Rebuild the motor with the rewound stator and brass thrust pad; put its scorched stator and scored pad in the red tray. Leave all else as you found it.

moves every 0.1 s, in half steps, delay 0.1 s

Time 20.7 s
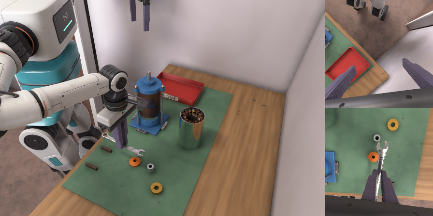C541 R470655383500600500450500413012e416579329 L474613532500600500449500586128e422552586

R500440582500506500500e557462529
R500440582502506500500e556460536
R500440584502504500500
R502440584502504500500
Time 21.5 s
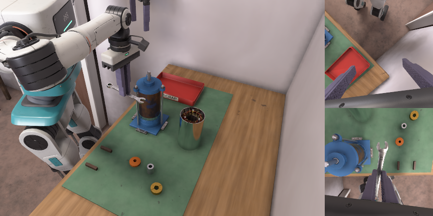C541 R470628420500600499444499417012e442561348 L474613532500600500449500586128e422552586

R500452590502506500500e539454574
R500456592502506500500
R502462594500506500500
R500480598500506500500
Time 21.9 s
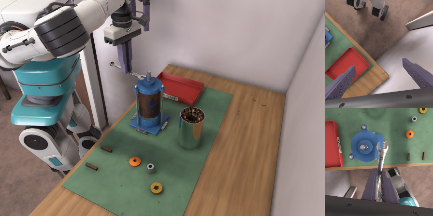C541 R469618440500600499440500420012e451551365 L474613532500600500449500586128e422552586

R500498600502506500500
R500526592
R502548578502504498500
R502556554502504498500
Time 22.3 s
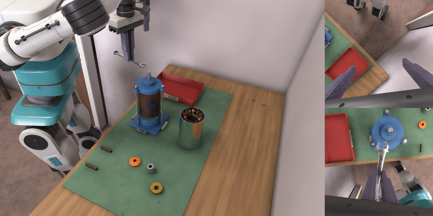C541 R469620461500600499437499422012e458549385 L474613533500600500449500586128e422552586

R501550530
R501540512
R500528502
R500516500
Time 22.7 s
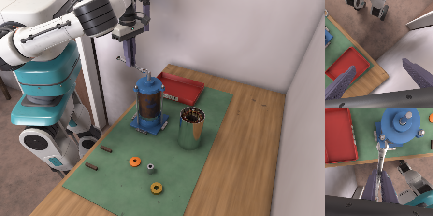C541 R469630467500600500436500423012e462553393 L474613532500600500449500586128e422552586

hold
hold
hold
R504500496500504500500
R510500494500506500500
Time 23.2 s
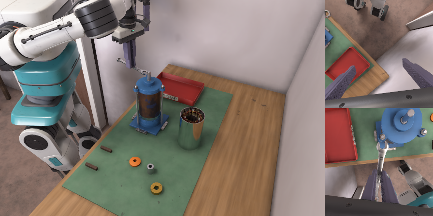C541 R469632467500600500436500423012e462554393 L474613532500600500449500586128e422552586

R514500493500504500500
R514500493
hold
hold
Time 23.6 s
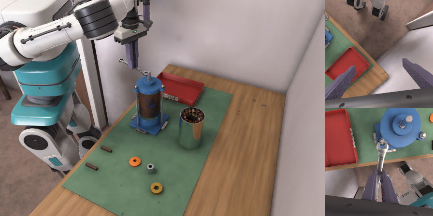C541 R472632466500600500434500425012e462554392 L474613533500600500449500586128e422552586

hold
R510500496
R516502491
R505502486500486500500
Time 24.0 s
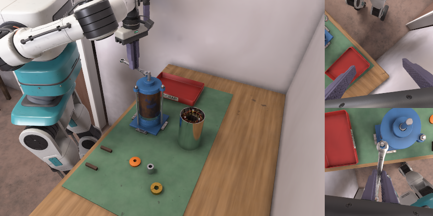C541 R473632465500600500434500425012e462554392 L474613533500600500449500586128e422552586

R493500482498470500500
R489500478498464500500
R489500474498460500500
R489500472498458500500
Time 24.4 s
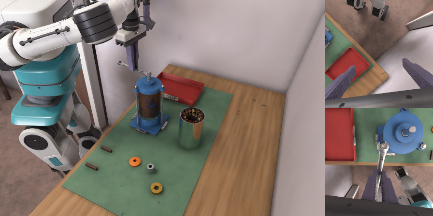C541 R472632462500600500449500414013e462556388 L474613533500600500449500586128e422552586

R491500470498458500500
R493500470498458500500
R495500470498460500500
R497500472498460500500
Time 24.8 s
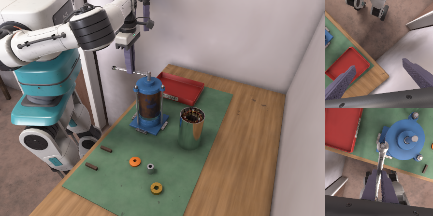C541 R470632457500600500476500403013e461557383 L474613533500600500449500586128e422552586

R499500472498462500500e493502478
R501500474498464500500e493502478
R503500476498464500500e495508478
R505500476500464500500e493506478
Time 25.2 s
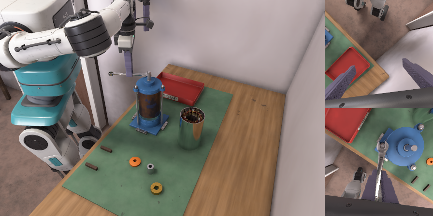C541 R470632451500600500505500400012e460558378 L474613532500600500449500586128e422552586

R505500478500468500500
hold
R502500500498500500500
hold
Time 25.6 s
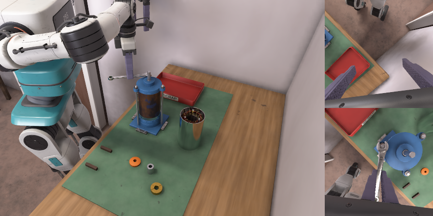C541 R470632448500600500523500403012e459560373 L474613532500600500449500586128e422552586

hold
hold
R486500493500502498500
R471496483
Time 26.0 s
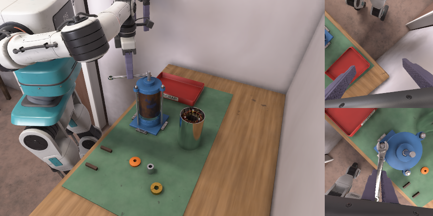C541 R470632448500600500522500402012e459559374 L474613532500600500449500586128e422552586

R471474477500500500500
R479456469500498502500
R474466447500494502500
R467486423500490500500
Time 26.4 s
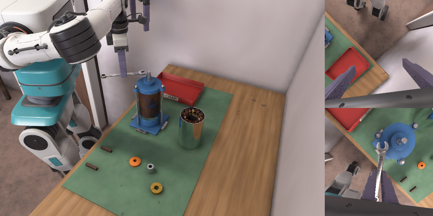C541 R464626442501600500523500403012e456557369 L474613533500600500449500586128e422552586

R466500413500490500500
R468506417498490502500
R475514439498492502500
R484522463
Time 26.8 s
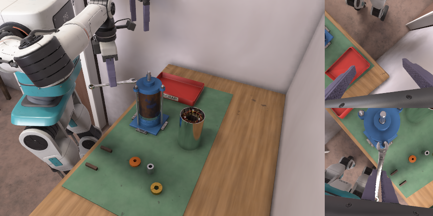C541 R457626424501600500530500405012e445560351 L474613532500600500449500586128e422552586

R493526484
R498524496
R500514500
R500504500500498500500
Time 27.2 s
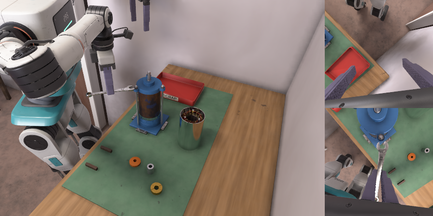C541 R456631420500600500531500405012e442564347 L474613532500600500449500586128e422552586

hold
hold
R506500504
R512500507
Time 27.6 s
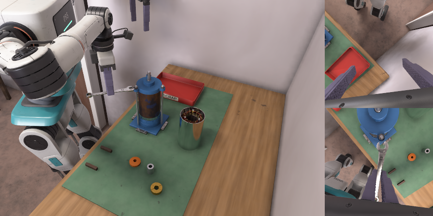C541 R456632420500600500532500405012e442565347 L474613532500600500449500586128e422552586

R514500507
R512500507e504492504
hold
hold
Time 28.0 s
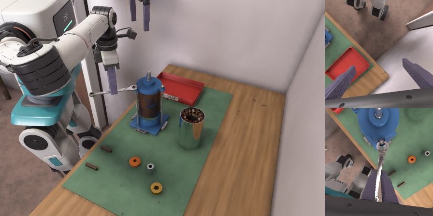C541 R459632422500600500532500405012e443564349 L474613532500600500449500586128e422552586

hold
R508502506
R514502507500498500500
R516502497500486500500
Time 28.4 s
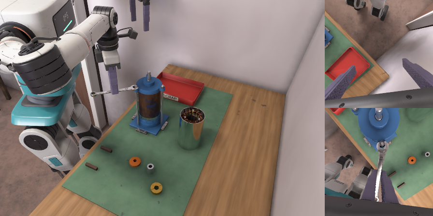C541 R460632423500600500532500405012e444564349 L474613532500600500449500586128e422552586

R513500485500472500500
R515498481500464498500
R517498477500460498500
R519498477500458498500
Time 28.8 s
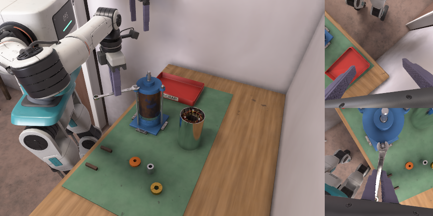C541 R462632420499600500550500413013e443565348 L474613533500600500449500586128e422552586

R521498479500458498500
R523498481500460498500
R523498483500460498500
R523498485500462498500
